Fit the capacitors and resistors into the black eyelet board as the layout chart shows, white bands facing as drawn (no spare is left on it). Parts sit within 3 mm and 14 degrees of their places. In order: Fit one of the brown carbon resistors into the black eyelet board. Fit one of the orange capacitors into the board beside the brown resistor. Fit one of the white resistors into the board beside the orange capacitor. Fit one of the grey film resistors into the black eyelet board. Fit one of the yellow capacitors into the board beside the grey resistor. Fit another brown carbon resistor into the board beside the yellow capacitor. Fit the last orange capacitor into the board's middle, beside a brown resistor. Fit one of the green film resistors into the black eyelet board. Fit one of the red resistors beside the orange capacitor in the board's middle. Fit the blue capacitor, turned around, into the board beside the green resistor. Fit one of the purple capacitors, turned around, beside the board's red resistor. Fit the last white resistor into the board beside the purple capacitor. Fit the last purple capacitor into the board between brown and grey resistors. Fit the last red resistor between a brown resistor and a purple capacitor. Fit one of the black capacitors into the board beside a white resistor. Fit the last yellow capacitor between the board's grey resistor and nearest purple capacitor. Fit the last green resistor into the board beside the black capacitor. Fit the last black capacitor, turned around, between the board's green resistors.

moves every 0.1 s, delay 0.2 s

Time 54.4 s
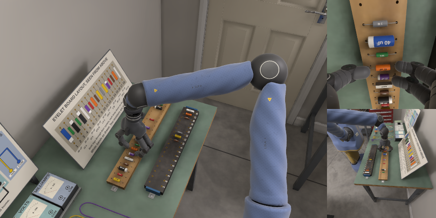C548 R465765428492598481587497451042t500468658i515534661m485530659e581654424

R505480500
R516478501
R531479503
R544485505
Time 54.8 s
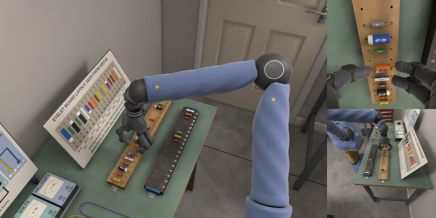C548 R468758428492598481587498451042t500468659i515534660m485530659e585651421

R550492505e545509500
R552497505
R552500505
R548503505
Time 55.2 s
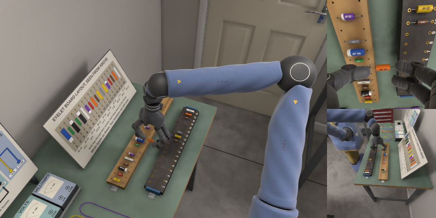C548 R489754431491598481587499450042t500468659i515534660m485530659e606654420

R541508504
R529513502
R516514501
R506511500
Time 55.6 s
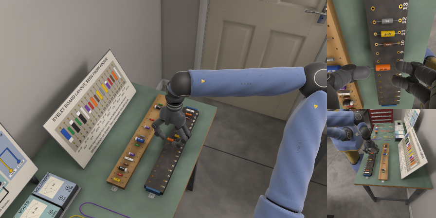C548 R506758433491598481587499450042t500468659i515534660m485530659e622660419

R501504499
hold
hold
hold
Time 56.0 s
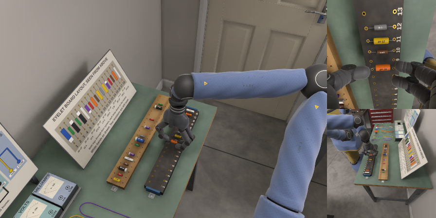C548 R508761434492598481587498451042t500468659i515534660m485530659e622661420

R500502499
R500505499500500499500
R501505499
R500503499
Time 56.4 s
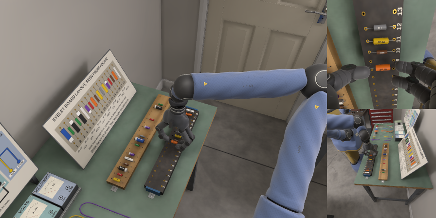C548 R508762434493598481587497451042t500468659i515534660m485530659e621661420

R501502499
R501502499
R500503499
R500503499
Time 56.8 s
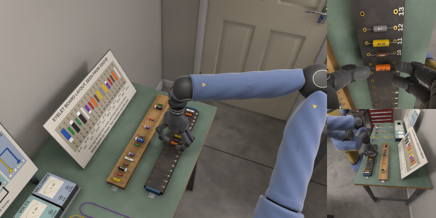C548 R508764434493598481587497451042t500468659i515534660m485530659e621661421

R501502499
R501500498
R500499498
hold
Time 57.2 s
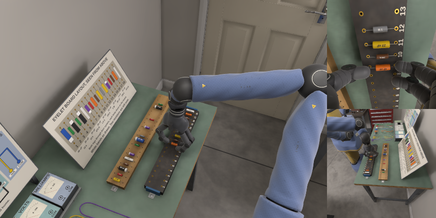C548 R508766434493598481587497451042t500468659i515534660m485530659e621662422

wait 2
Rt500501500i500497499
Rt500499500i500499500
Rt500498500i500502503m500502500
Rt500498500i500503504
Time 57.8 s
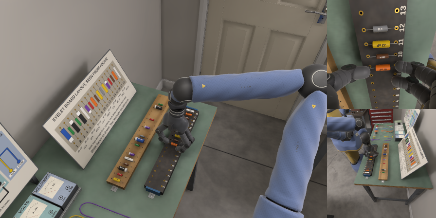C548 R508766434493598481587497451042t500467659i515534660m485530659e621662422

Rt500497500i500502502m500503500
hold
Ri500502501
Ri500503502
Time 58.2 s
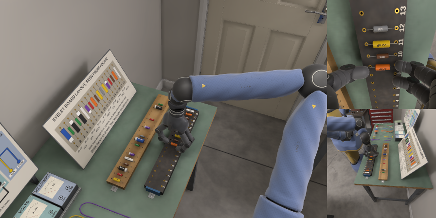C548 R508765434493598481587497451046t500465659i515534662m485533659e621662422

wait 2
R501494498i500504502
R499488498
R490481499i500500499
R480479499i500497496
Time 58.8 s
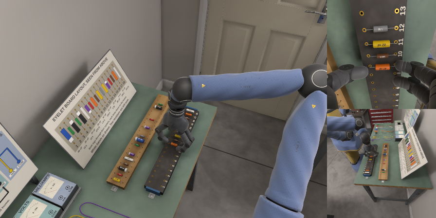C548 R508764434493598481587497451049t500464659i515537664m485533659e621661421

R465485499m500501501
R454492499500500501500
R449497499
R449499499
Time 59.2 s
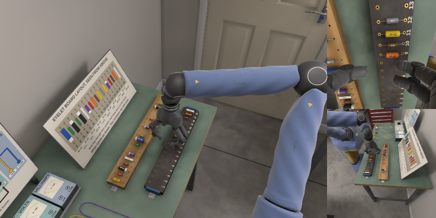C548 R496757434493598481587496451048t500464659i515534661m485534660e607654420

R451503499
R456508498
R471514499
R486517499
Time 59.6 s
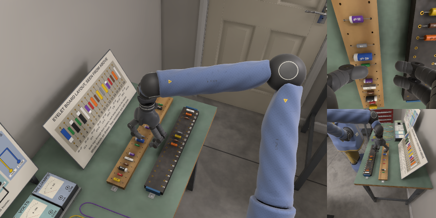C548 R474758434494598481587496451048t500464659i515534660m485534660e586651422

R495513499
R499508499
R500505499
R501503499
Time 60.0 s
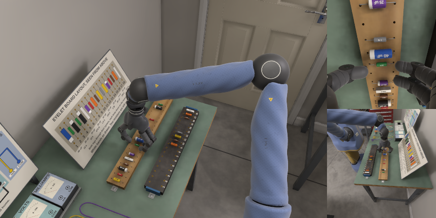C548 R467765434493598481587497451048t500464659i515534660m485534660e582654425

R501501498
R500500498
hold
Ri500501500
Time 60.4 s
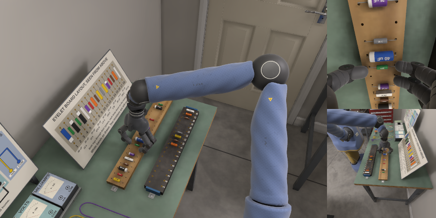C548 R467767434492598481587497451048t500464659i515534660m485534660e582655425

R501499499
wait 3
Rt500501501i500500501
Rt500503500i500498500m500498500
Rm500498499
Rt500503499m500497499
Rt500504498i500496499m500496499
